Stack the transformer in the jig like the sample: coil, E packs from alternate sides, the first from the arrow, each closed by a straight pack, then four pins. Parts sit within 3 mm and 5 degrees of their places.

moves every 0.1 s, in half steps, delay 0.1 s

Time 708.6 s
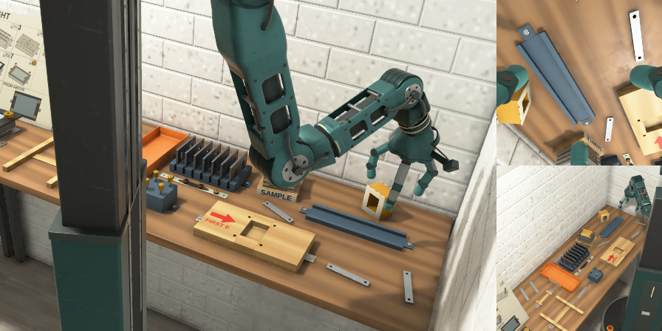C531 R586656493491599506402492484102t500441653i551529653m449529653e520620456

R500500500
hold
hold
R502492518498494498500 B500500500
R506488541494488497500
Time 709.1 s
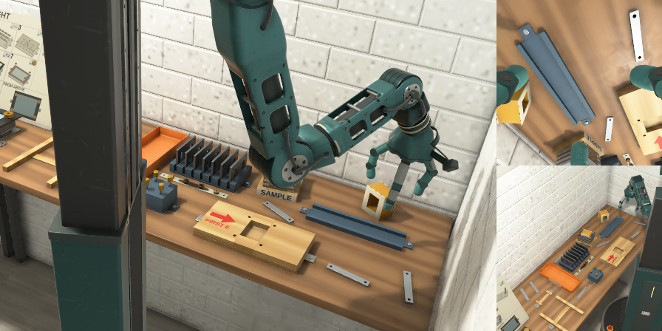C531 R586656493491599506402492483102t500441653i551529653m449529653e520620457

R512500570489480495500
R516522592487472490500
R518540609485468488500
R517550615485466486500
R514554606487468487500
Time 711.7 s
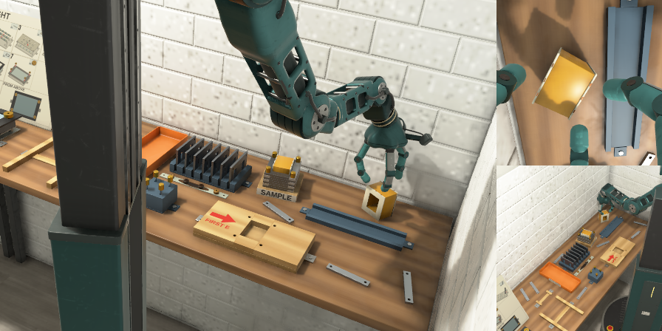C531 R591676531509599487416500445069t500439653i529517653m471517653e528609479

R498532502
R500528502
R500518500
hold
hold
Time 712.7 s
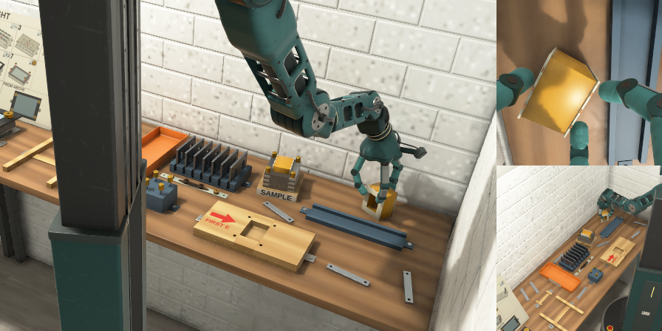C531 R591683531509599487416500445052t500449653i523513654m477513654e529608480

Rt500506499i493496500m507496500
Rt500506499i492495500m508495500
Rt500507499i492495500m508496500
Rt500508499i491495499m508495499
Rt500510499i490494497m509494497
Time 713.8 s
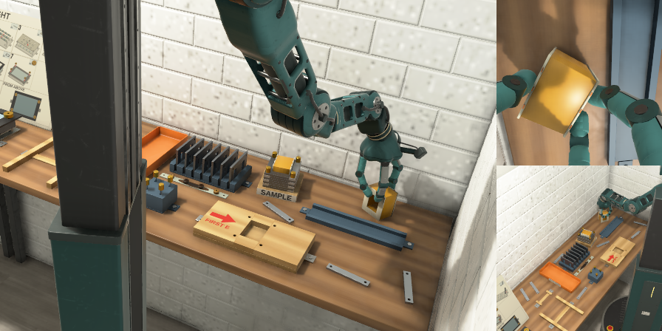C531 R591683530509599487416500445036t500447653i511506655m489506654e529608480

Rt500511498i492495495m508495495
Rt500516498i497496498m504496498
Rt500520497i498497499m502497499
Rt500523496i499496499m501496499
hold
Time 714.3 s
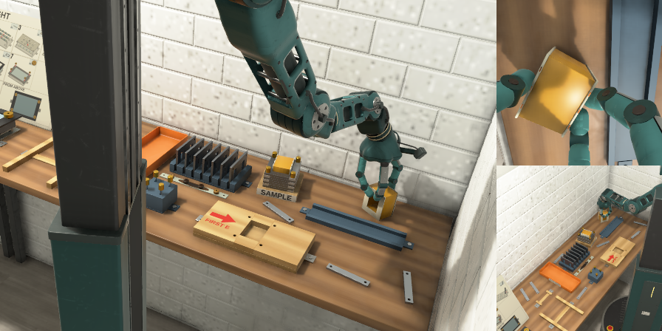C531 R591683531509599487416500445035t500449652i511507654m489506654e529608480

hold
Rt500506500
Rt500509500
Rt500512500
Rt500517499
Rt500517498i494496496m506496496
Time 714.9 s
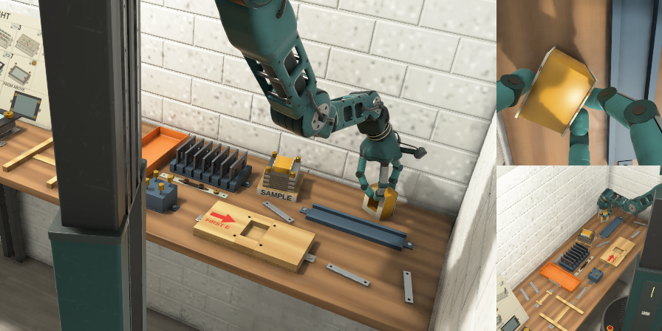C531 R591683530509599487416500445035t500448653i511506654m489506654e529608480

Rt500519497i491495495m509495495
Rt500521496
Rt500522495
Rt500523495
Rt500525495
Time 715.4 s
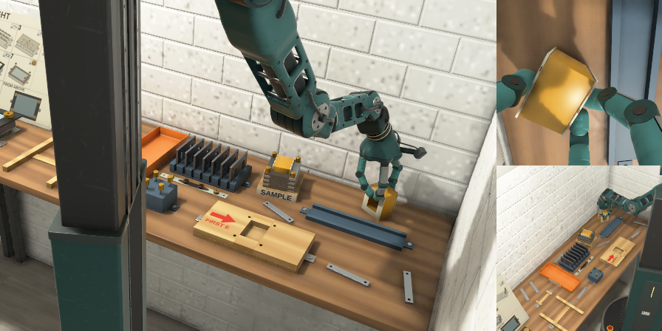C531 R591683530509599487416500445034t500449653i511506654m489506654e529608480

Rt500526495
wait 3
R498480500500506500500
R496460498500516500500
R487448494500534500500
R473446487500552500500
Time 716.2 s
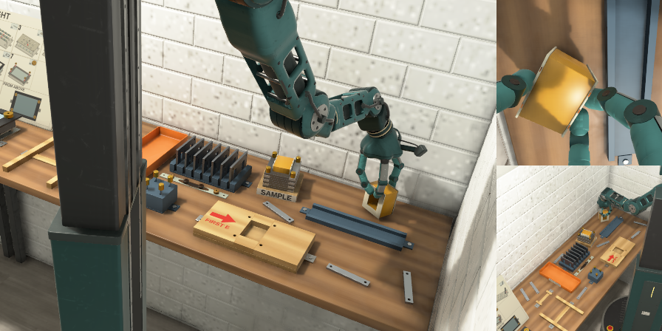C531 R590678530507599486412500452034t500449653i511506654m489506654e528609480

R462456482498566500500
R458466479498572500500
R456476477498576502500
R458480479498576502500
R458484477498576502500
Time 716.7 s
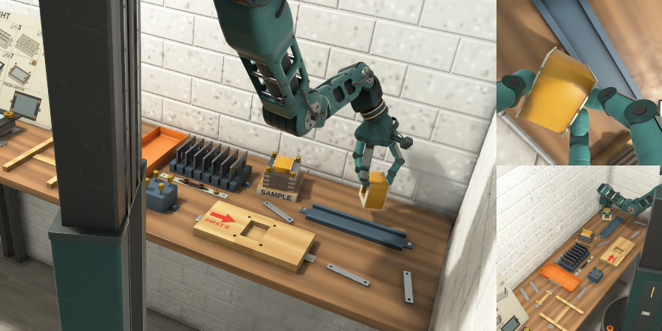C531 R580670525496599484401498511034t500449653i511506654m489506654e525608483

R456484477498576502500
R456488475498574502500
R456490477500570500500
R456492475515558494500
R455492473530546483500
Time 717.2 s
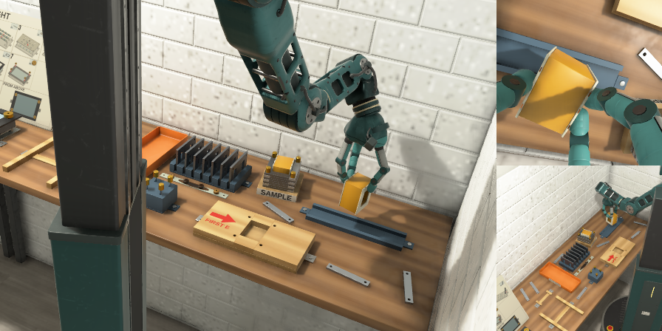C531 R568667519488599494431496572034t500449653i511506654m489506654e524610481

R455494471543540479500
R455494473547538479500
R457494473548544487500
R458494477547550495500
R464496480544556503500
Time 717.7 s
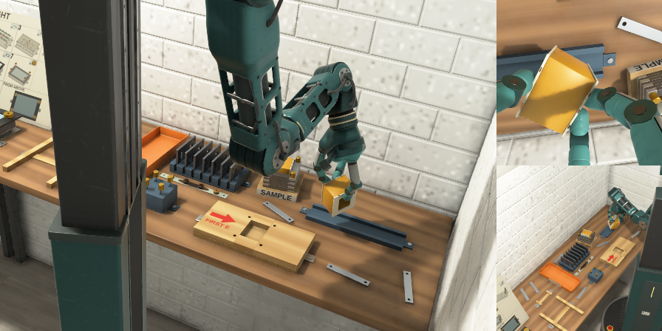C531 R557667514506595531458474587034t500449653i511506654m489506654e507623457

R466498480544560507500
R466500480541562513500
R466500480538562518500
R470500483534562524500
R472500485529562529500
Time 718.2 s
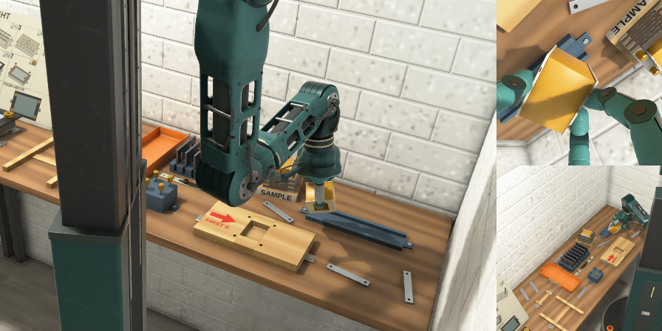C531 R548667509523579557516439578034t500449653i511506654m489506654e495625442

R471500487524562535500
R472500485522562539500
R472500485518560540500
R470498485513560542500
R468498484509558543500
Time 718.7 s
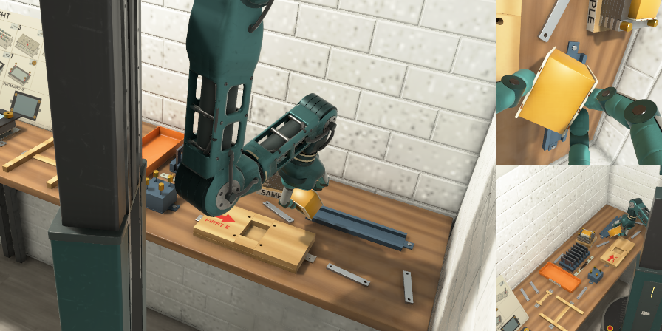C531 R542667506529577557567442546034t500449653i511506654m489506654e489624436

R466500484505558545500
R462502482501558546500
R458504479495558546500
R456504479485558543500
R452506479477556542500
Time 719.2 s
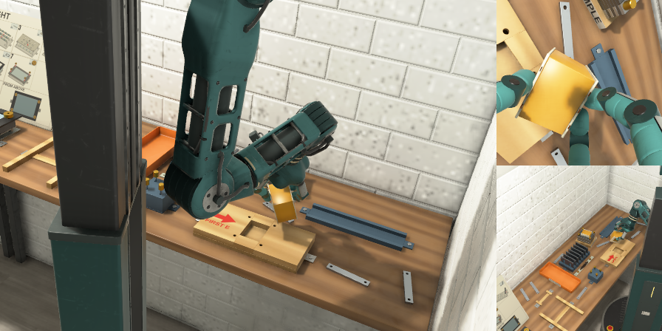C531 R531669501522589539598479495034t500449653i511506654m489506654e486624434

R452510479476552534500
R458512481477546524500
R469514487487536513500
R481512490495528506500
R491508493500516502500
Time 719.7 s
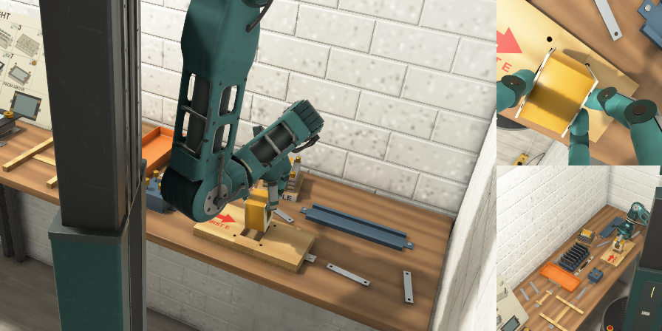C531 R521673496515597518592493460034t500449653i511506654m489506654e485623430

hold
R500498500
hold
hold
R500502498
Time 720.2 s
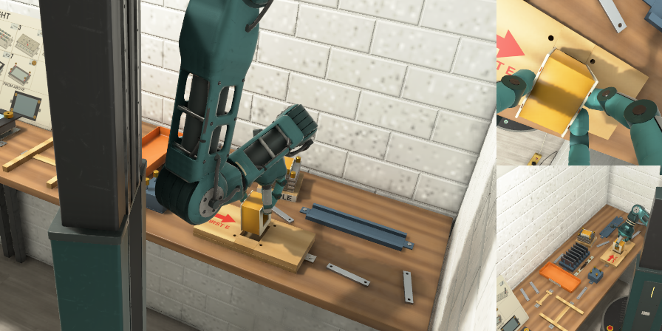C531 R521674496515597518591493458034t500449653i511506654m489506654e484623429

R500506496502500502500
R500508496502498502500
R500506498502498502500
R500506500
R498502500
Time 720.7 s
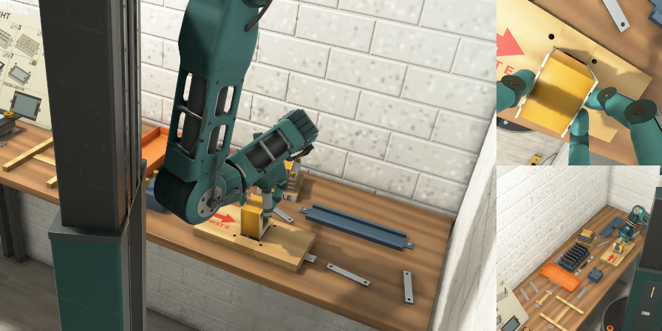C531 R521676495514597519591495459034t500449653i511506654m489506654e484623429

R494500497
R496500498497500506500
R504502500497500512500
R508504503496500514500
R509504505496500514500
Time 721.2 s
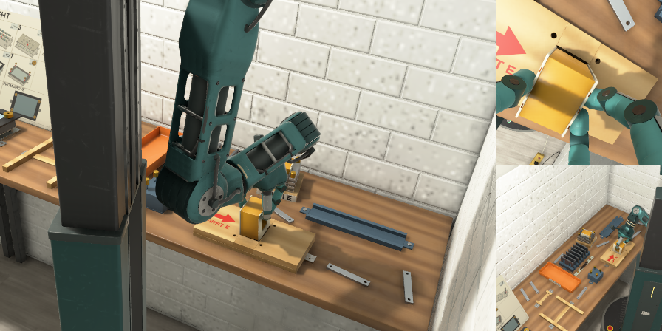C531 R521677495510598517591498459034t500449653i511506654m489506654e485623432

R506504503
R504504502
R500508500
R500508500
R500508500
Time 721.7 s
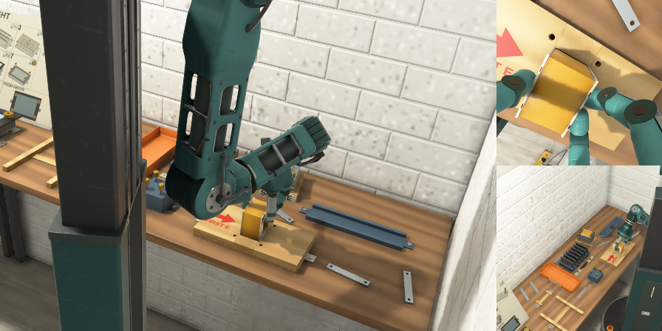C531 R522680496505599516591501459034t500449653i511506654m489506654e487624434

R500504500
hold
hold
Rt500490500i505503500m495503500
Rt500493502i506504500m494504500
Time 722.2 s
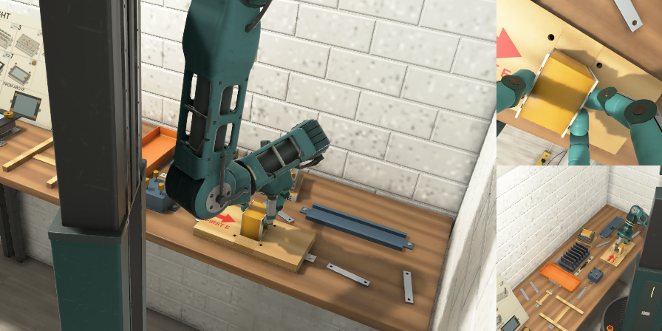C531 R522681496505599516591501459036t500447653i511507654m489506653e487624434

Rt500483498i513508504m487508504
Rt500479496i515508504m485508504
R500504500t500479495i515509504m485509504
Rt500479493i512507501m488507501
Rt500483494i510506500m490506500
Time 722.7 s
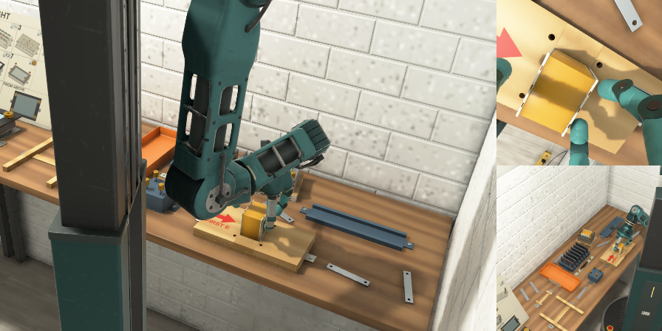C531 R522681496505599516591502459081t500421649i529517658m471517658e487624434

Rt500488495i509505499m491505499
Rt500492497i509505499m490506499
Rt500494498i510506499m490506499
Rt500494499i510506499m489506499
Rt500494498i510506498m490506498
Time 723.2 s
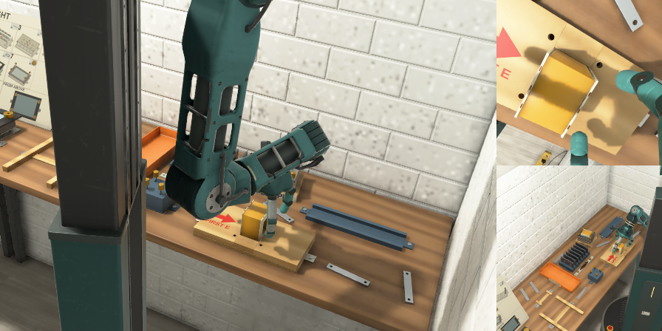C531 R522681496505599516591502459119t500402643i545526657m455526657e487624434

R500496500t500494498i510506498m490506498
R500478500t500493496i510506497m490506497
R500460504t500494497i510506497m490506497
R493450523498500504500t500494496
R485450547497500506500t500494496
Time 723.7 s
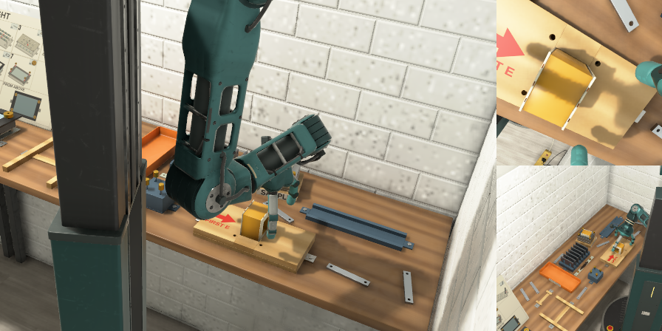C531 R522674497504599515591502459148t500392638i560534653m440535653e489624435

R478460568499500510500t500495495
R473474583499498512500t500495496
R469486595498498514500t500496496
R467492601498500514500
R464498607500500516500
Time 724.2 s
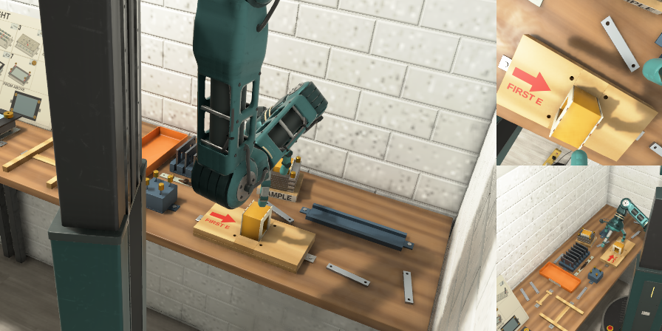C531 R515668517496599513591509460148t500385632i561535653m439535653e500624449

R461502612500500516500
R461508616500500516500
R463512619500500516500
R464518611500498516500
R469524599500500514500
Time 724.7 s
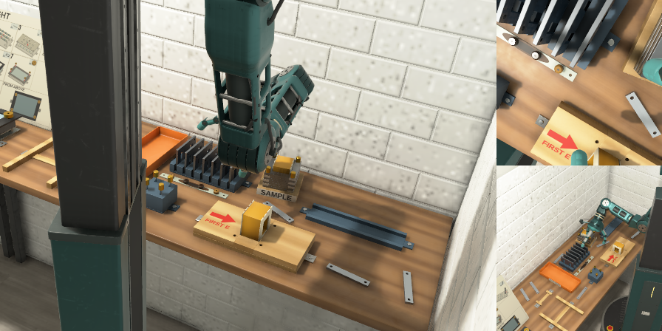C531 R503670549480597511589522460148t500384631i561535653m439535653e507618473

R478528572501500510500
R487526545501500506500
R496518520
hold
hold
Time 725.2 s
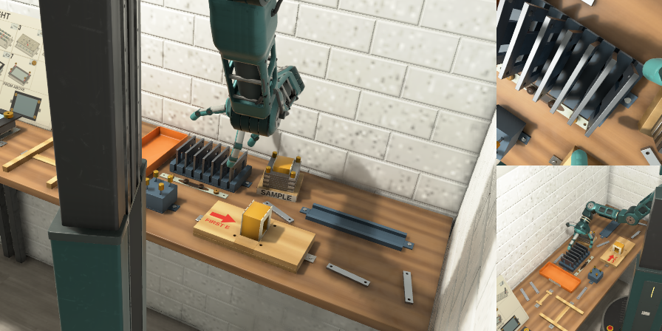C531 R500675560475596511587527460148t500384631i561535653m439535653e510612485

hold
R500520500
R500540500
R498548500
R500544500502500500500
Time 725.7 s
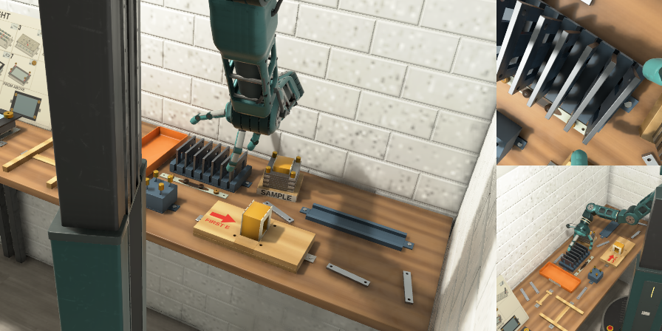C531 R500681560475596511587527460148t500384631i561535653m439535653e510611486

R500526500
R500510498
hold
hold
Ri490494501m510494501
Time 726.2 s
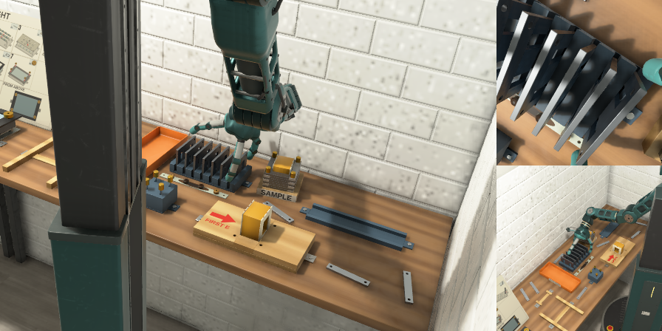C531 R500685560475596512587527460148t500384631i561535653m439535653e510611487

hold
Ri491495501m509495501
Ri492495500m508495500
Ri490494500m510494500
hold
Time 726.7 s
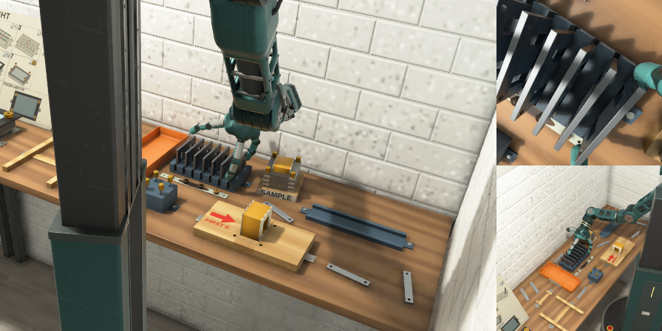C531 R500685560475596512587527460144t500384631i554531653m446531653e510611487

hold
hold
hold
R500476500
R500454498
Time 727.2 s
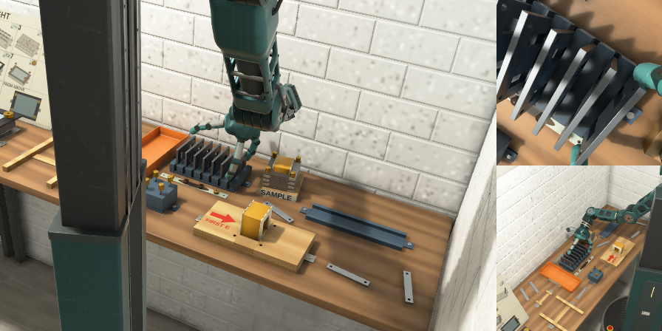C531 R500682560475596512587528460144t500384631i554531653m446531653e510611486

R500444482500500498500
R499444458497500494500
R495454421493500489500
R492466390492498485500
R492478372492498483500
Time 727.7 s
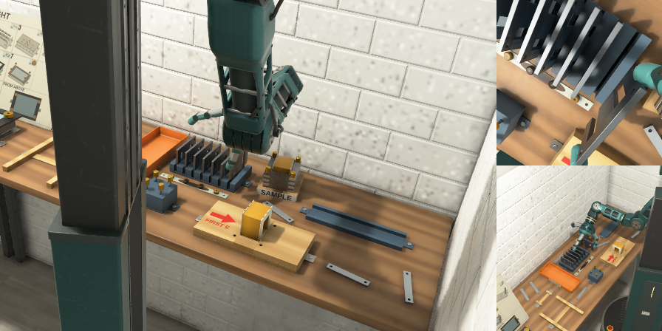C531 R499671541483598508590518460144t500384631i554531653m446531653e505620470

R493484368492500481500
R491494366490500481500
R492504372490500483500
R495520397492500485500
R502536428493500489500
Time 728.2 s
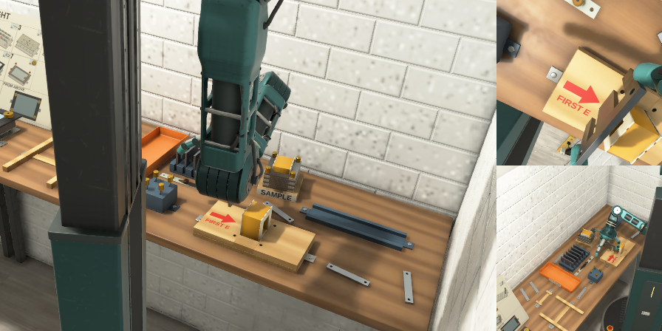C531 R498672510498600501591502458144t500384631i554531653m446531653e496625442

R508544461
R516542484
R513526495
hold
R500500500
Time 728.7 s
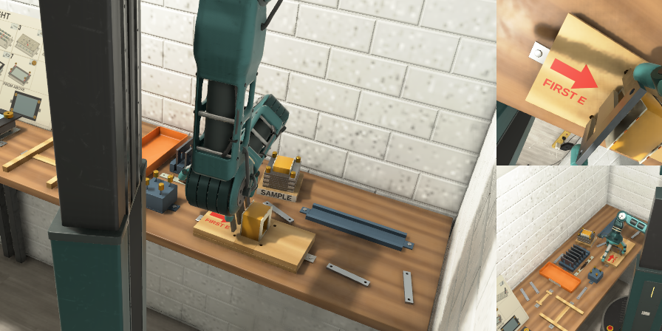C531 R500679506499600500591501458144t500384631i554531653m446531653e494625437

hold
R500500500
R502508498500500498500
R504516498
R496516500502500502500
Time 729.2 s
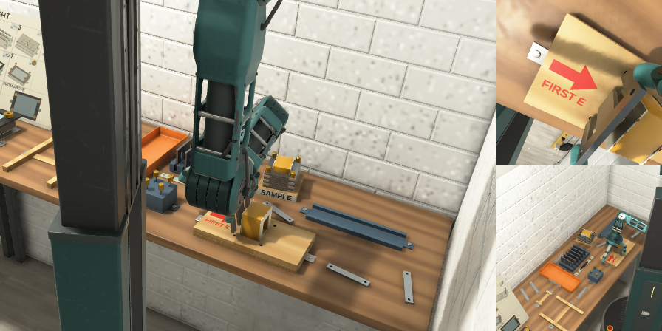C531 R500681506500600500591500458144t500384631i554531653m446531653e494624437

R487510505505500509500
R479510508508500515500
R477516509510500519500
R481522510509500523500
R487526509509500523500
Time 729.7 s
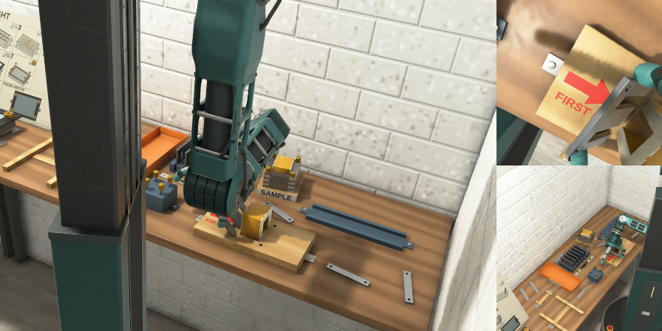C531 R495685508486599506590515459144t500384631i554531653m446531653e494624437

R496518504510500519500
R502508498507500513500
R504502496503500506500
R502500498
hold
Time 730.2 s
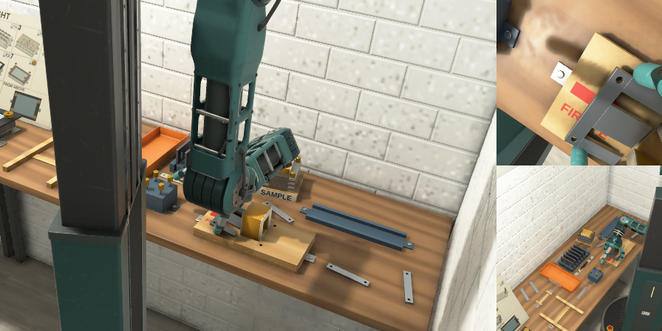C531 R495688509476596511588527460144t500384631i554531653m446531653e494625438

R500498500500500500500
hold
R504500496
R509500495
R511500493
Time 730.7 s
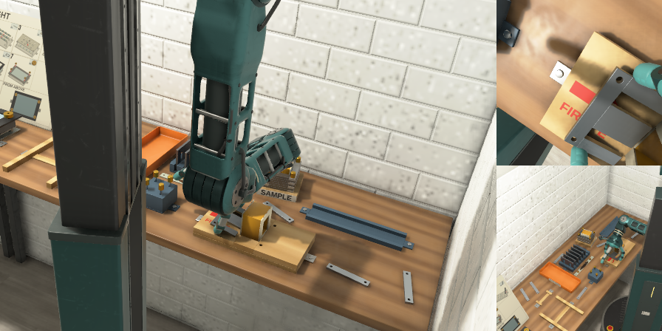C531 R496688508475596511588527460144t500384631i554531653m446531653e493625438

R511498495
R511498495
R511500495
R513500495
R511500495
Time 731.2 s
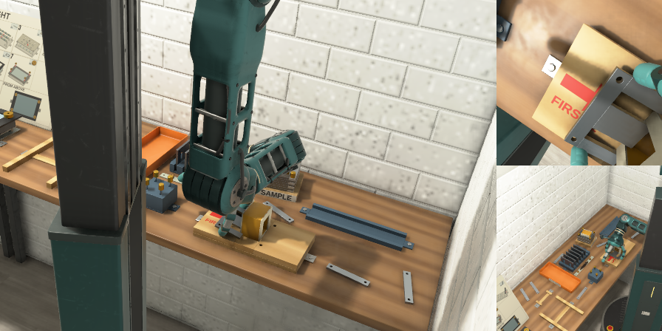C531 R499688507475596512588527460144t500384631i554531653m446531653e493625438

R511498495
R511498493
R513500495
R511500495
R511500495
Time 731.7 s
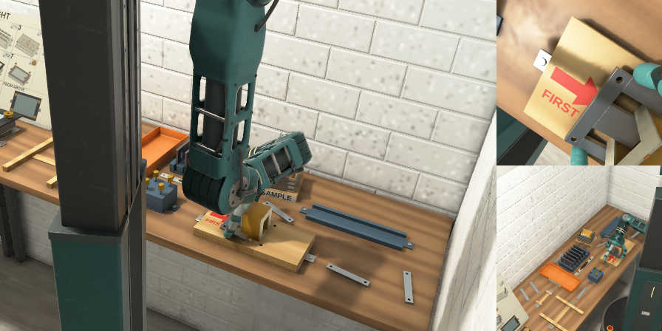C531 R501688506475596511588527460144t500384631i554531653m446531653e493625439

R511498495
R513498495
R513500495
R511500493
R511500495
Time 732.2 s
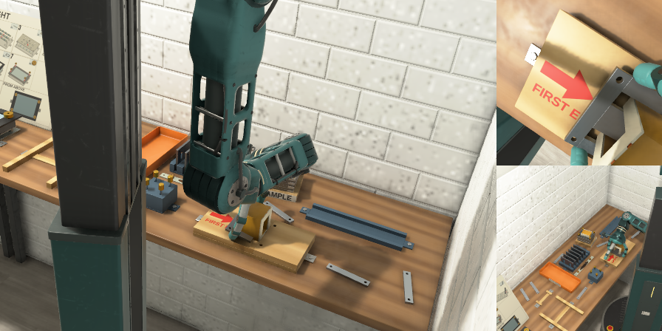C531 R504688504475596511588527460144t500384631i554531653m446531653e494625439

R511498495
R511498495
R511500495
R506500497
hold
